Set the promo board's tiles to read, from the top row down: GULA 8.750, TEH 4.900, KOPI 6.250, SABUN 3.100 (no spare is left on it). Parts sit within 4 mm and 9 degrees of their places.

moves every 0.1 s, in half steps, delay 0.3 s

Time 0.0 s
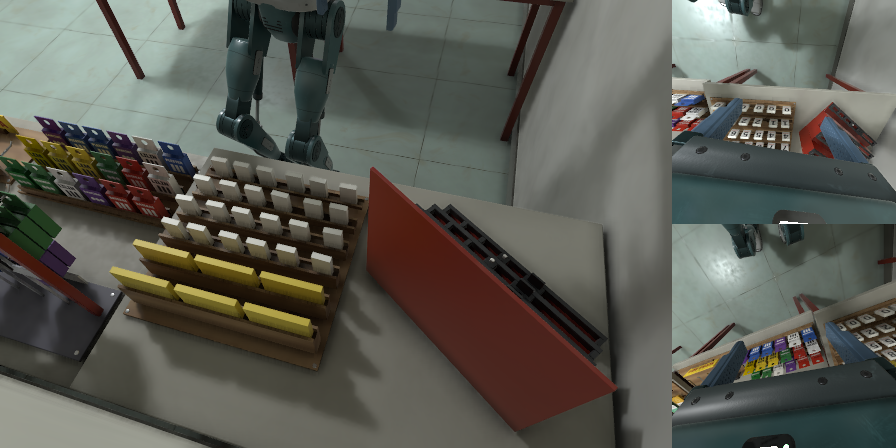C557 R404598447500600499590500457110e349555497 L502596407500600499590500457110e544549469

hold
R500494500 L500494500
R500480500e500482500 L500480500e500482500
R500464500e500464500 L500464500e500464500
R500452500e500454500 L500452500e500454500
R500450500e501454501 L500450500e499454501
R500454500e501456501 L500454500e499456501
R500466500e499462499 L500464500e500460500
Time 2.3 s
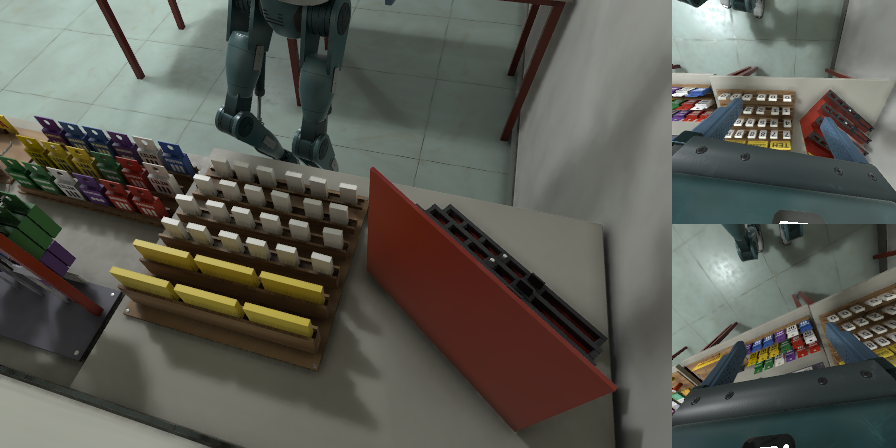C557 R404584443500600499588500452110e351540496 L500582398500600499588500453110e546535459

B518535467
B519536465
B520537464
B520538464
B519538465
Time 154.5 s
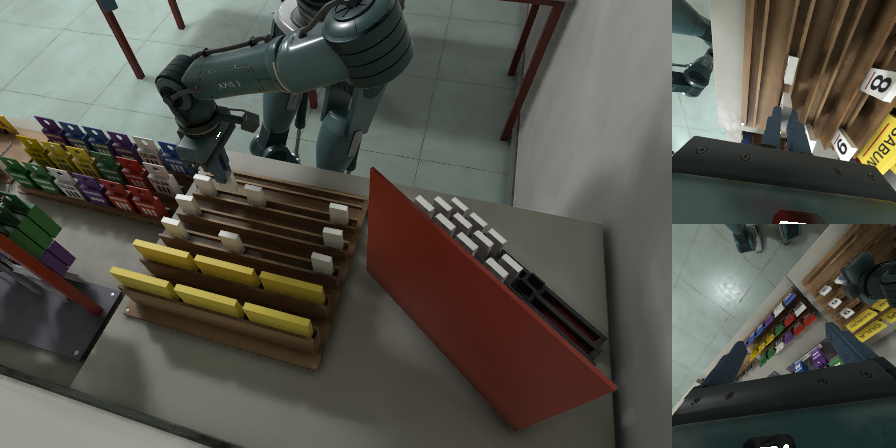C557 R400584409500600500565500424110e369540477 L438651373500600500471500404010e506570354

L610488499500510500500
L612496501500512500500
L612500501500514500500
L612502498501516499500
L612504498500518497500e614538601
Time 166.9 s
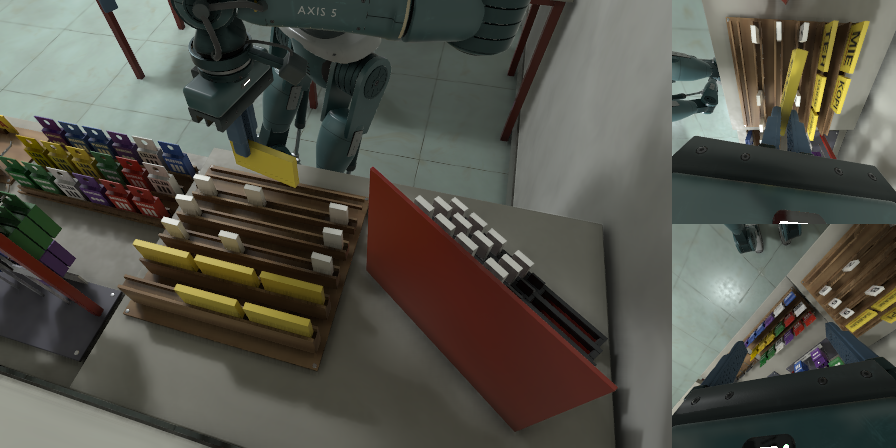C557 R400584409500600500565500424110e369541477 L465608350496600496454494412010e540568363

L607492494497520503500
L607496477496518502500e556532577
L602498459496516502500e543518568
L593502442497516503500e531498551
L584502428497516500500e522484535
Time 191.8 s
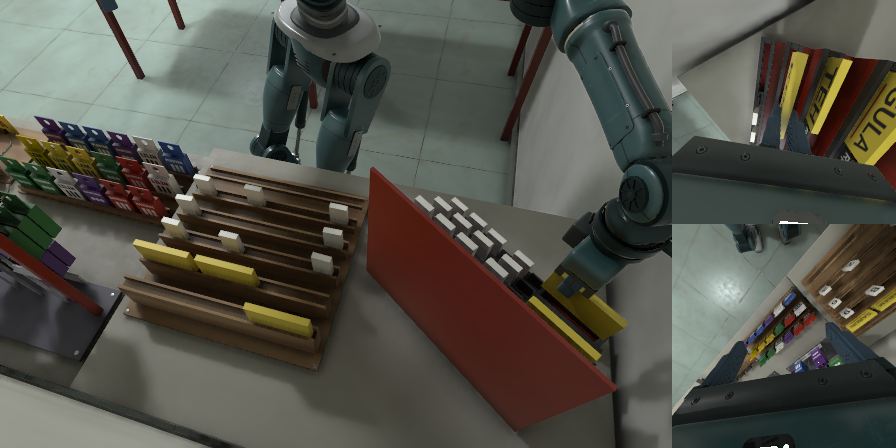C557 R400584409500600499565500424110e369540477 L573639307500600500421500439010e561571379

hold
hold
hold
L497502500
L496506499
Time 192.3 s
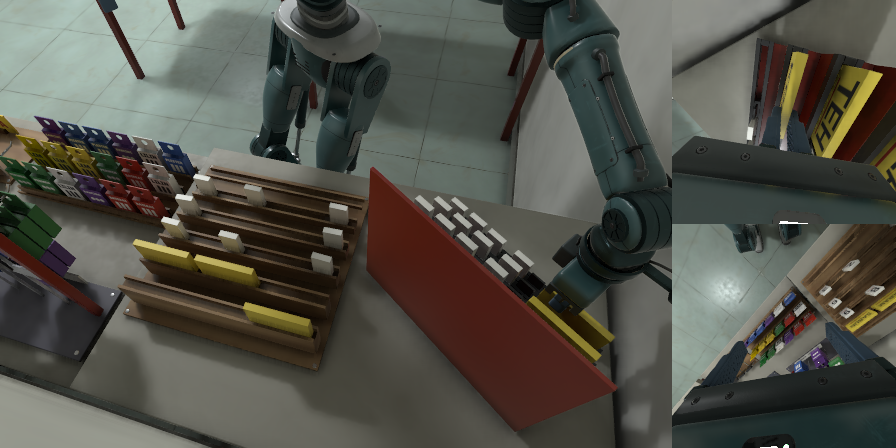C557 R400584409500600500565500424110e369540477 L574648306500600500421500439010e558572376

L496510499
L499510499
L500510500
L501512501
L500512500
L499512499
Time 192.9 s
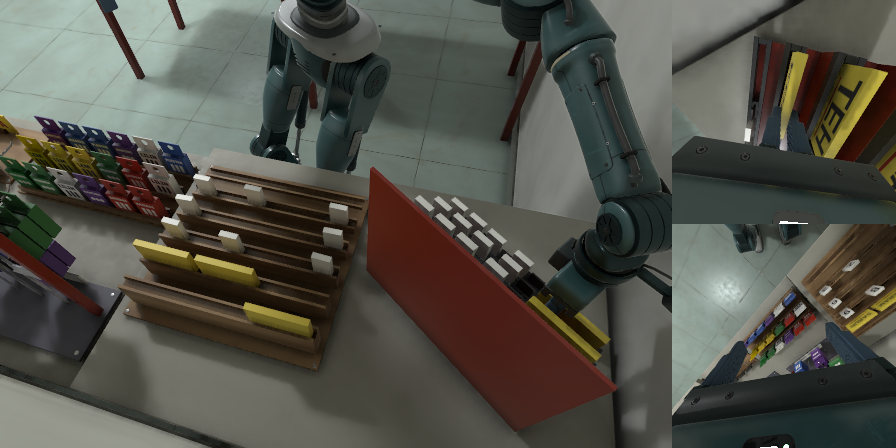C557 R400584409500600500565500424110e369540477 L573650306500600500421500439010e557573376

L499508499
L499504499
L499502499500500500517
hold
hold
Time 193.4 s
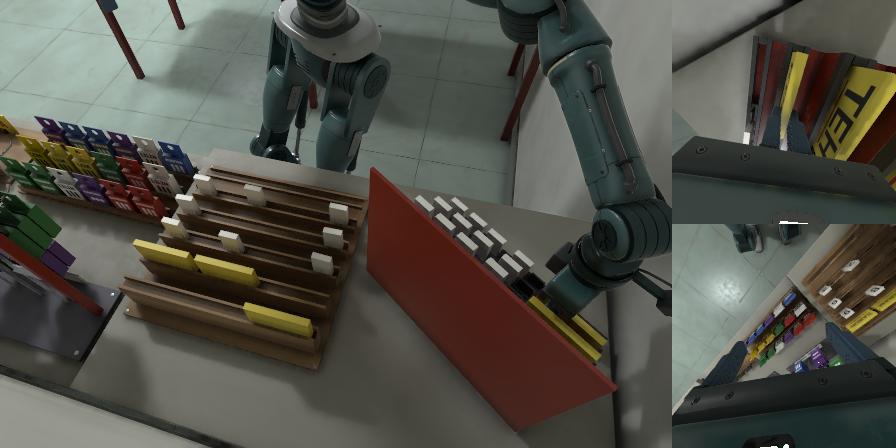C557 R400584409500600500565500424110e369540477 L573653306500600500421500438010e556573375

L501500501
hold
hold
hold
hold
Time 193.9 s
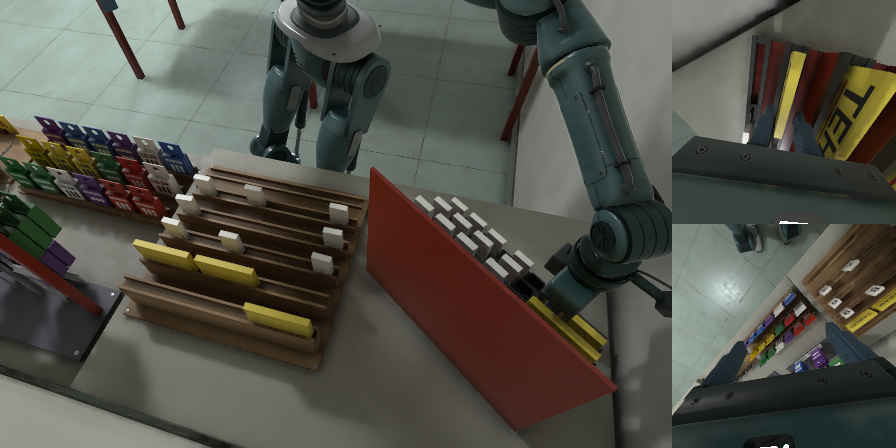C557 R400584409500600500565500424110e369540477 L573653306500600500421500438027e556573375

L500484500
L497468503
L482446516
L466430531501500501507e550488555
L448426547500500500500e553488566
L434436559e547482569
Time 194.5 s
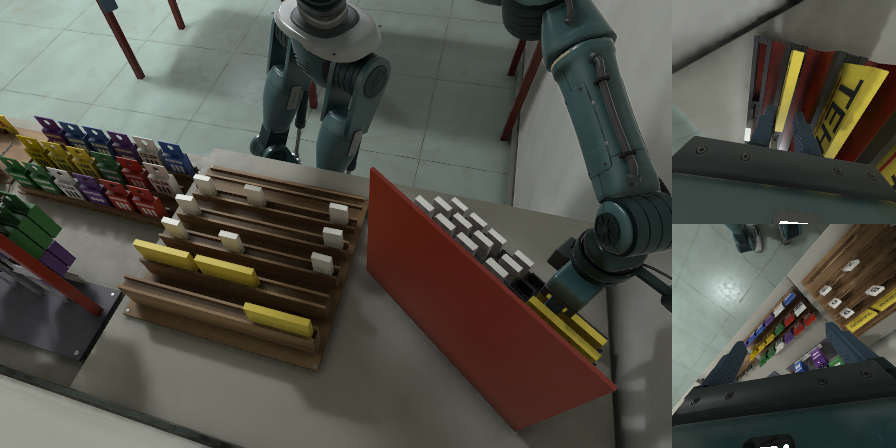C557 R400584409500600500565500424110e369540477 L573648306500600500421500438027e557573376

L424446569500498500500
L420456573500496500500
L416462572500492500500
L413466569501490501500
L409468568503488500500e509494522
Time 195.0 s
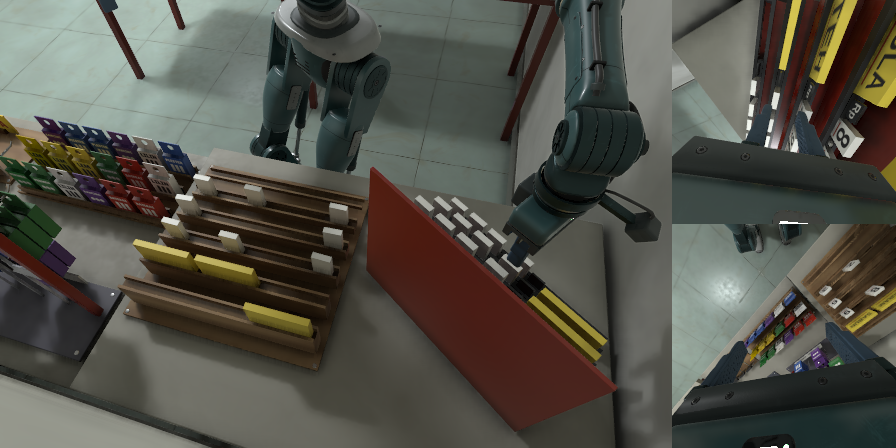C557 R400584409500600500565500424110e369540477 L557631321501600499422500438034e570568393

L404472564501486499500e505502510
L399478558500482497500
L397482551500482497500
L392488544500482497500
L389494539499480499500
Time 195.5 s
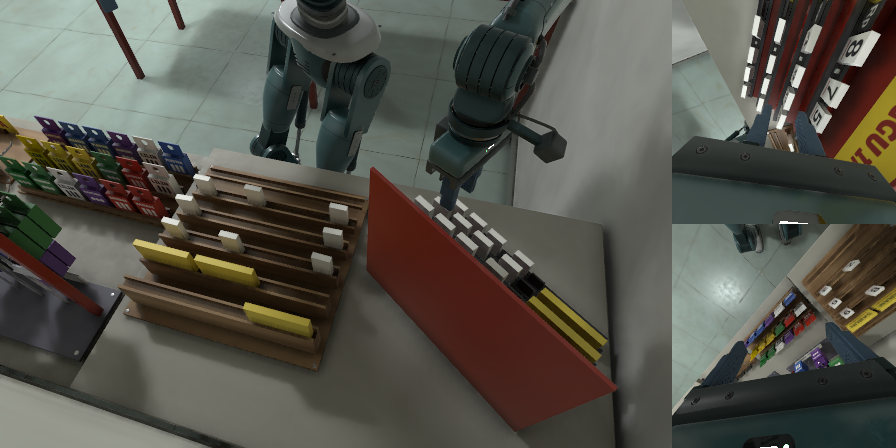C557 R400584409500600500565500424110e369540477 L534622338503600498429501430034e574565401

L386500528499478499500
L386506519500478497500
L386512511498478496500
L385516502497480497500
L388520496497480497500
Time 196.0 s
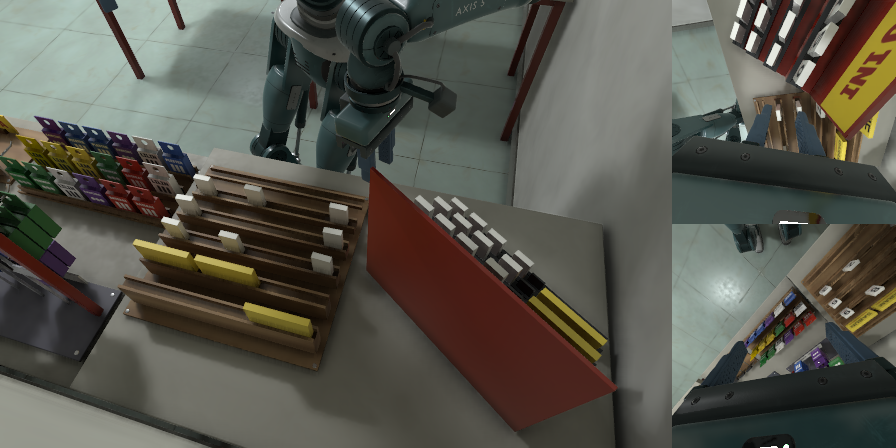C557 R400584409500600500565500424110e369540477 L505620348506600497443501418034e568566390

L387524492497480497500
L388526488498482496500
L389528487497484497500e392528443
L389528484499486499500e390522454
L390528482499488499500
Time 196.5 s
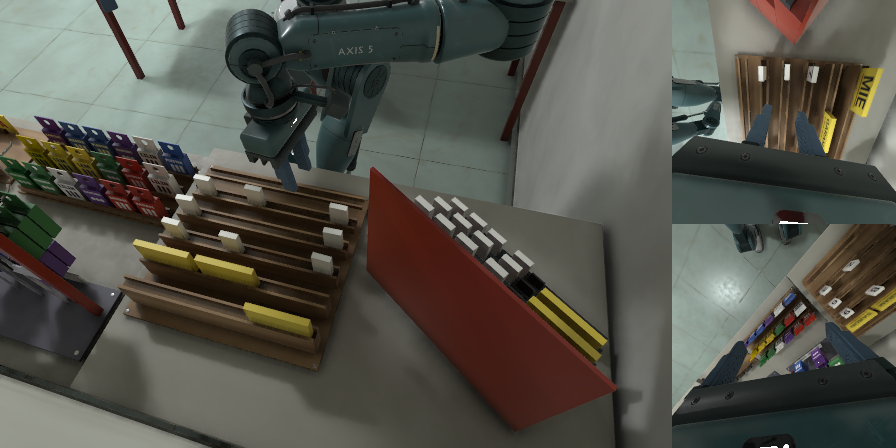C557 R400584409500600499565500424110e369540477 L475625348511599496459501409034e546573367

L392532481499490499500
L392534478497492500500
L393534476
L393534476499498501500
L392536475
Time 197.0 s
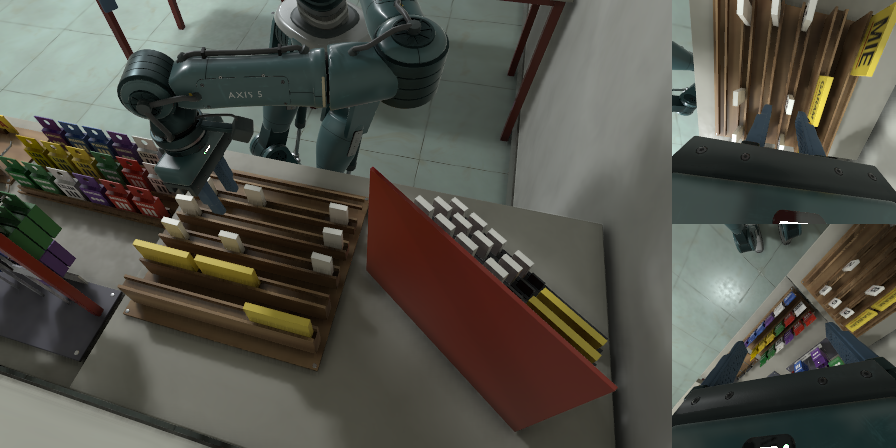C557 R400584409500600500565500424110e369540477 L446632343514599497470501405034e516580355

L393536476
L405536479
L420532483
L447528486
L473522491
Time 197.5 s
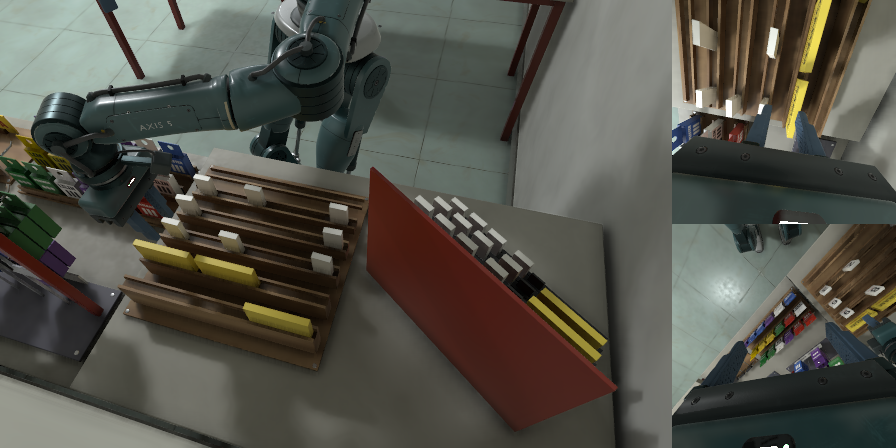C557 R400584409500600500565500424110e369540477 L418641337514599497472501404034e486586357

L491512495
hold
hold
hold
L501508499
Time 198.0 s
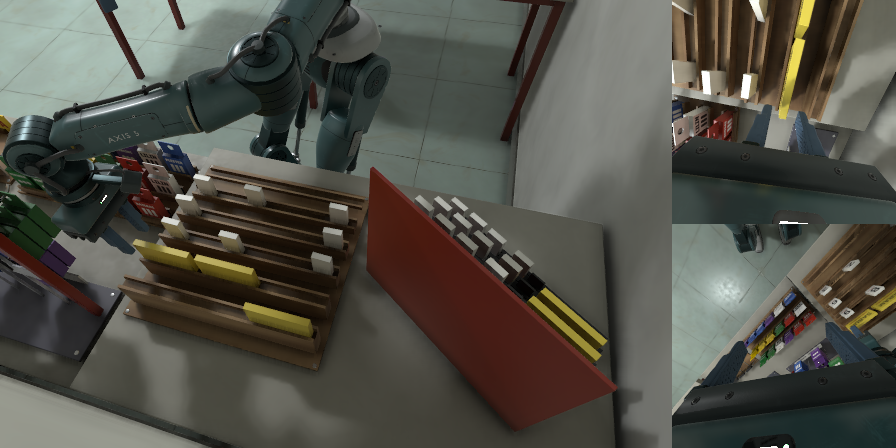C557 R400584409500600500565500424110e369540477 L408647335513599497471500404034e472588362

L501518499e497500500
L500526500
L499528499
L500524500
L500516500
hold
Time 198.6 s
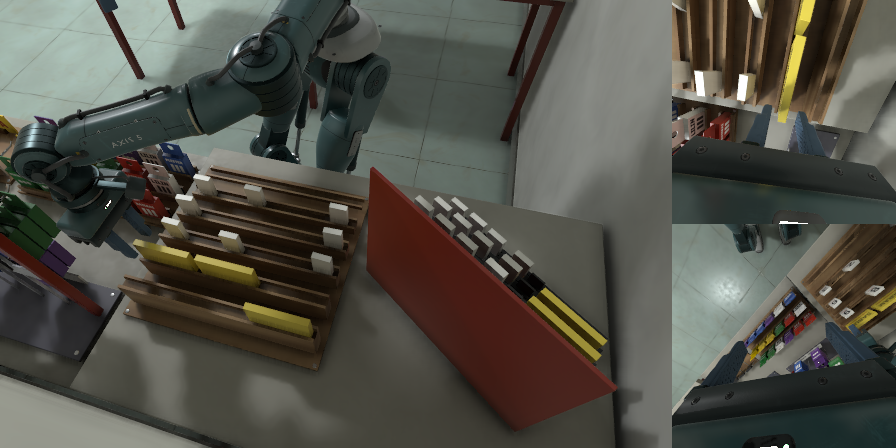C557 R400584409500600500565500424110e369540477 L408651335513599497471500404034e471588362

hold
hold
L500500500499500499466
hold
L500500500500500500500
hold
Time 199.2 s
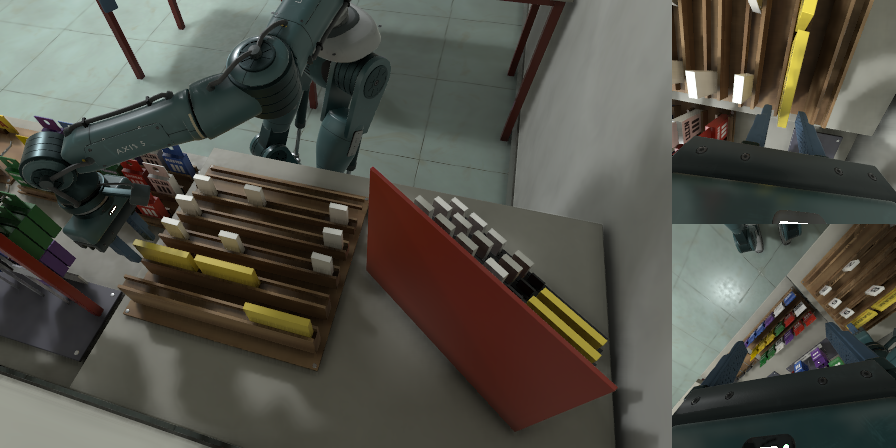C557 R400584409500600500565500424110e369540477 L408654335513599496471500404034e471590363

hold
hold
L500500500
hold
hold
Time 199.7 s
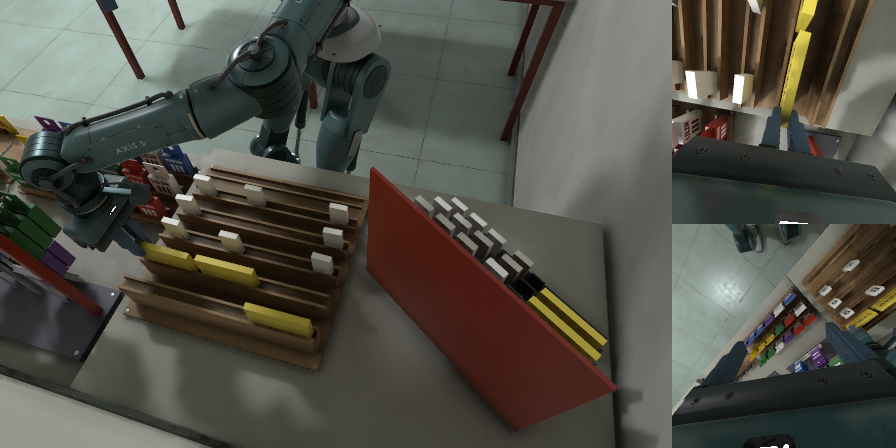C557 R400584409500600500565500424110e369540477 L408654335513599496472500404010e471590363

L500486500
L500466500
L504436501
L513414504
L530400509
L546400516
L564412522e569460474
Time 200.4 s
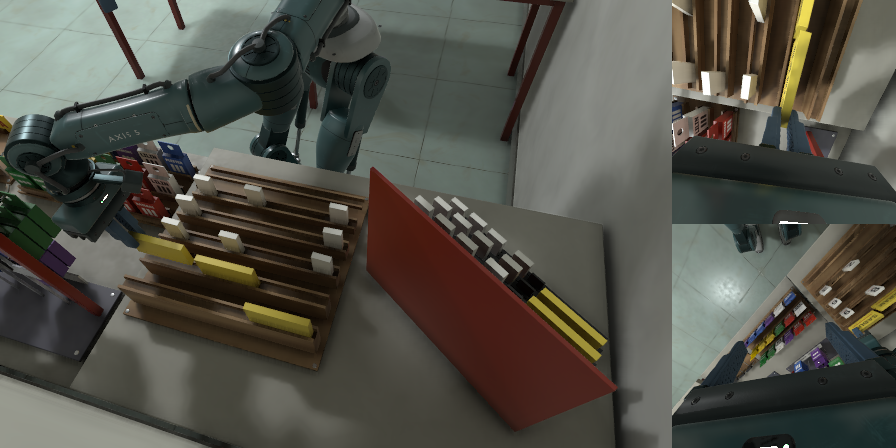C557 R400584409500600500565500424110e369540477 L409644335513599496471500404010e472587361

L579424527501502499500e584468478
L593438532501504499500e591474482
L599450535501506499500e602472488
L603464536501508499500e606474495
L604474538503510497500
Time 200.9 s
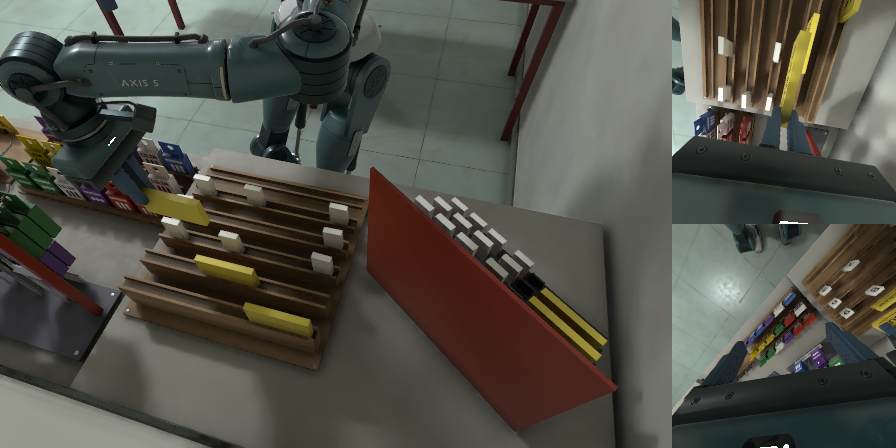C557 R400584409500600500565500424110e369540477 L424621341513599495470499405010e488578355

L609482539503510497500
L610486538503512500500
L612490536503514500500
L611494533501516499500
L611496530501516499500
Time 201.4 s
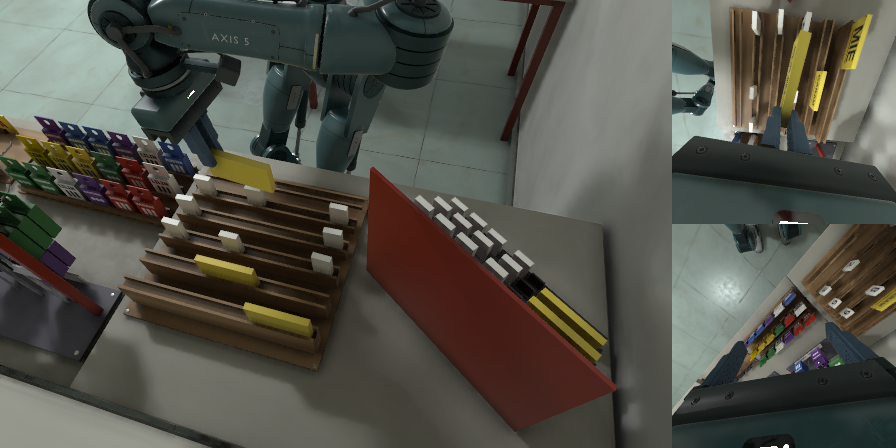C557 R400584409500600500565500424110e369540477 L452613350513599494463499407010e515573355

L611498525501516499500
L614502519501518499500
L615504512501518499500
L615506503501518499500
L613510496500518500500e588494608
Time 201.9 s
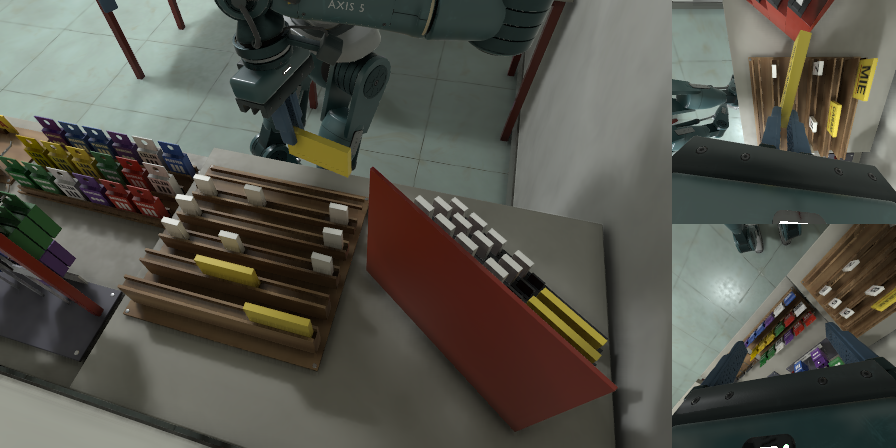C557 R400584409500600500565500424110e369540477 L481612357512599493450499414010e545571366

L613514485500518500500e576500609
L611518475500518500500
L605524464500518500500
L599528456501516499500
L597530446500516497500e515502542
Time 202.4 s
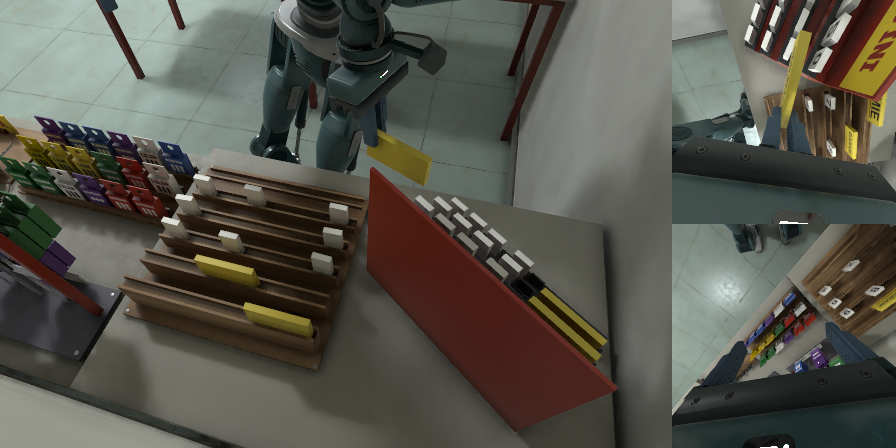C557 R400584409500600500565500424110e369540477 L511615356510599491436500423010e570569393

L596532442499514499500e509508528
L594532440497514500500
L593532439499512499500
L592530441499510499500
L593530439499508499500e497506489
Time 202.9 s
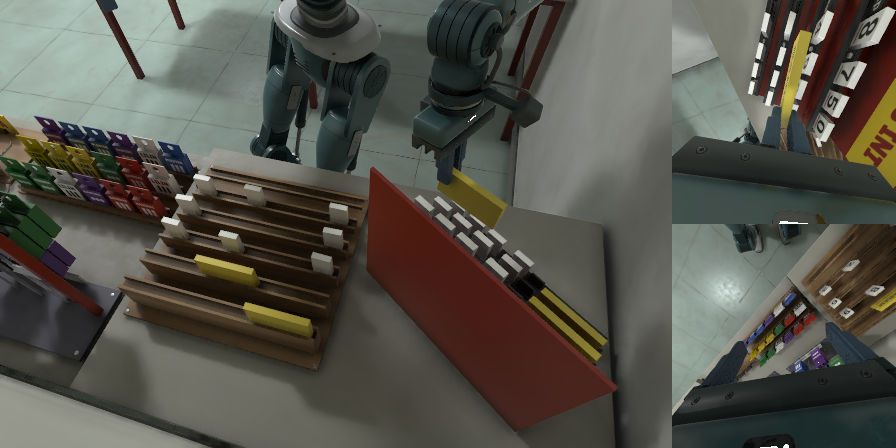C557 R400584409500600499565500424110e369540477 L537623343509599490426500433010e577569408

L594528440499506499500e494512478
L594528443e491512469
L592534446e489510468
L586546449e486514459
Re500500500 L569568458e482520458
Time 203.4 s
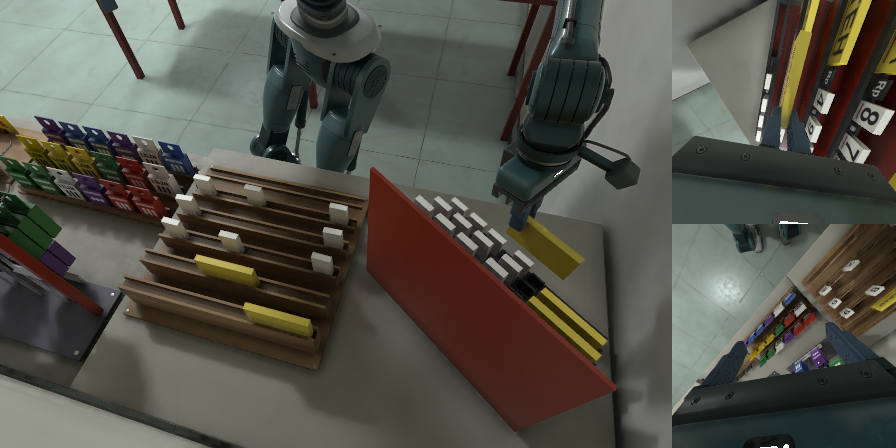C557 R400584409500600499565500424110e369540477 L562631328509599490421500438010e577570407

L550588467
L528590479499502499500
L512582490
L501560496
L500536497
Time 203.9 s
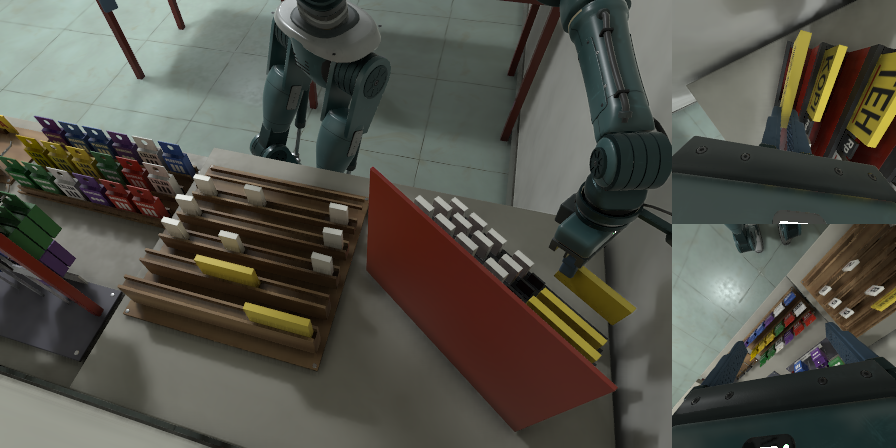C557 R400584409500600499565500424110e369540477 L581648318509599490421500439010e573574397

L499516499
hold
hold
hold
L499500499
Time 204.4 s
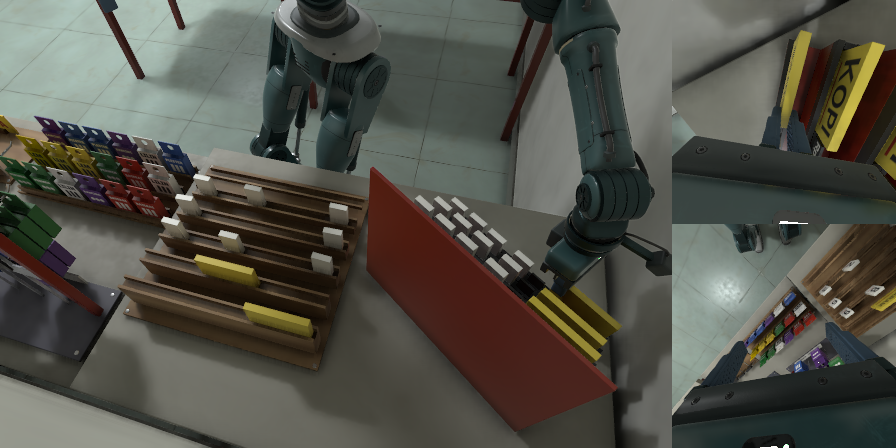C557 R400584409500600500565500424110e369540477 L582660317509599489421500439010e570577392

L497504500
L493506502500498500500
L493508502
L496510502
L500512500
L500512500
L500512500
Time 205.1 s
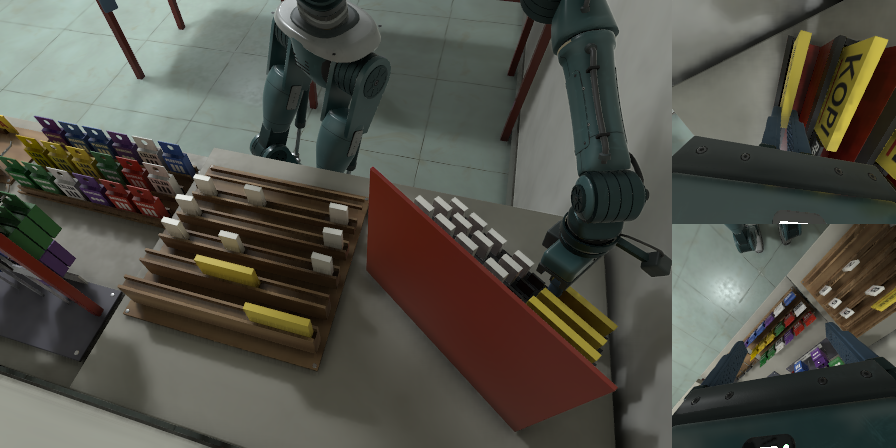C557 R400584409500600500565500424110e369540477 L581661317509599489421500438010e570577392

L499510499
L499508499
hold
L499502499499500501517
hold
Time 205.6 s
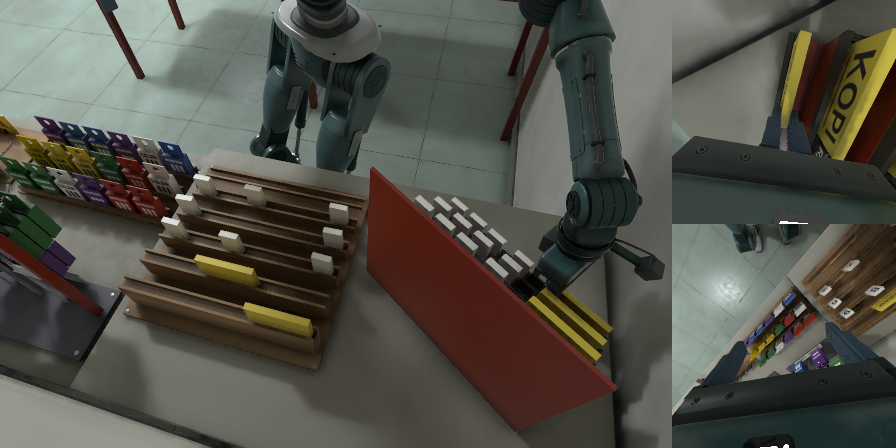C557 R400584409500600500565500424110e369540477 L581664317509599489421501438010e569578391

L501500501
hold
hold
hold
hold
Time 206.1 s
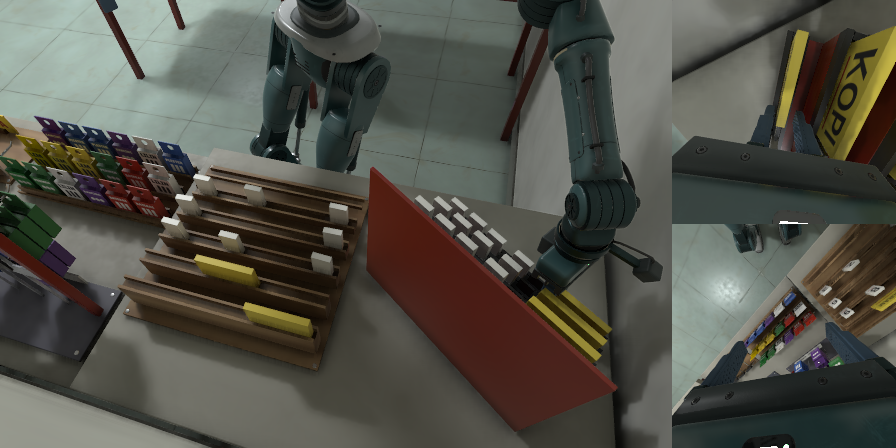C557 R400584409500600500565500424110e369540477 L581665317508599489421500438027e569578391

L499490501
L497476503
L496454507
L496434516500500500533
L501424534
L506426549e530480567
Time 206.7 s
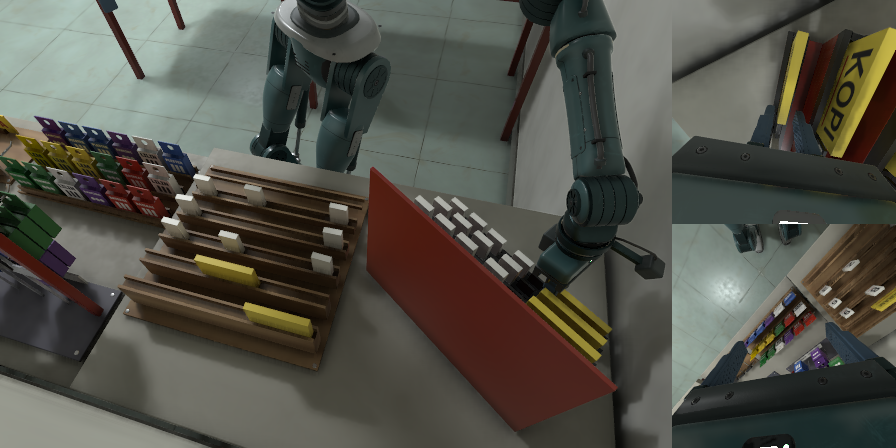C557 R400584409500600500565500424110e369540477 L581662317508599489421500438027e570577392

L510442556e528488564
L512460552
L508476538
L505486524
L502494513
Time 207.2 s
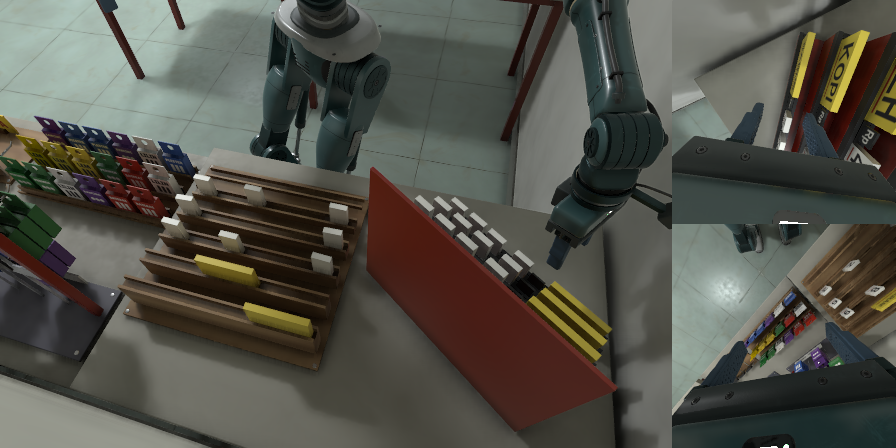C557 R400584409500600500565500424110e369540477 L582645327509599488421500438060e576572406

hold
hold
hold
hold
hold
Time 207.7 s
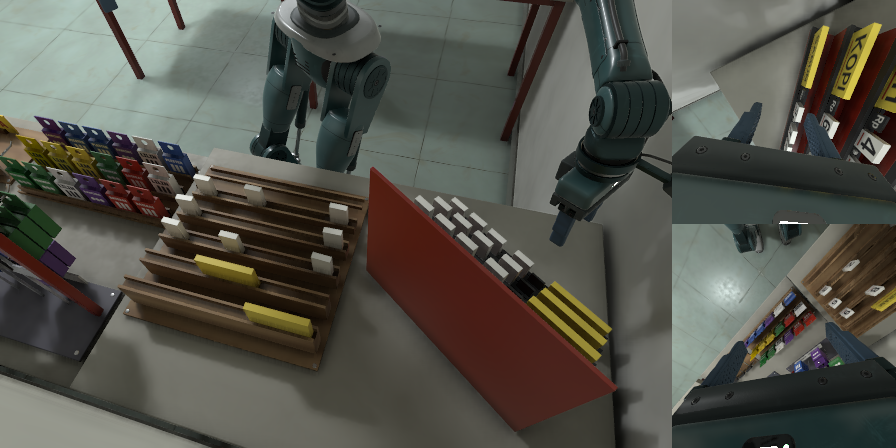C557 R400584409500600500565500424110e369540477 L583641333509599489421500438060e578571413

hold
hold
hold
hold
hold
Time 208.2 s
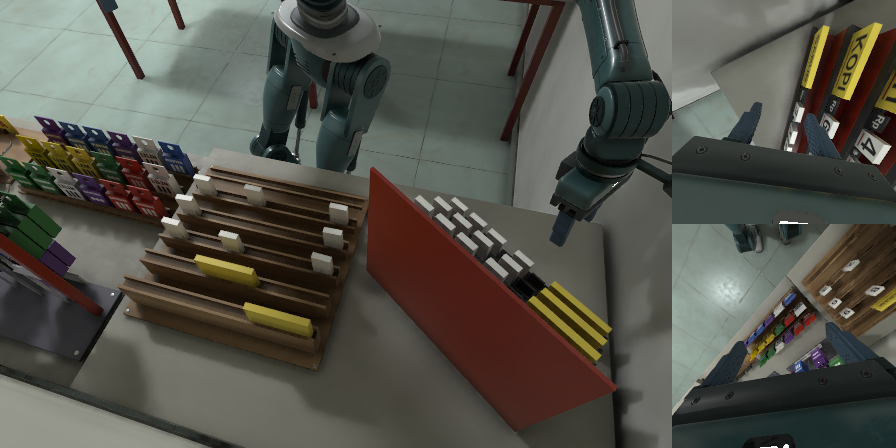C557 R400584409500600500565500424110e369540477 L583641333509599489421500438060e578571413

hold
hold
hold
hold
hold
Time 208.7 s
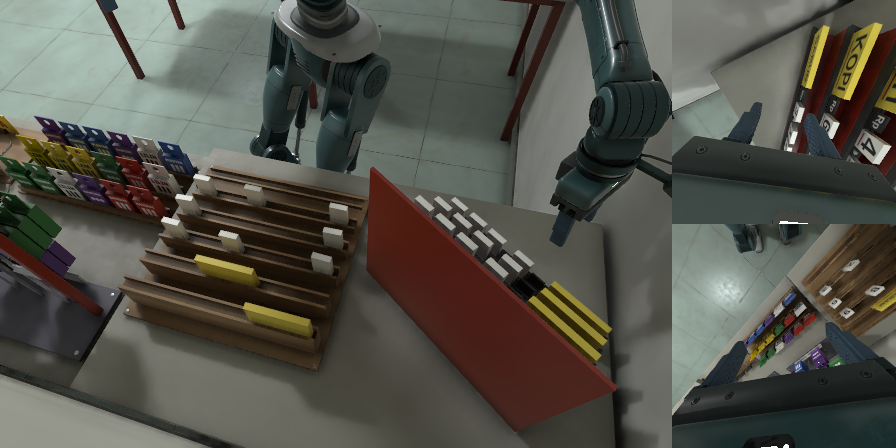C557 R400584409500600500565500424110e369540477 L583641333509599489421500438060e578571413

done
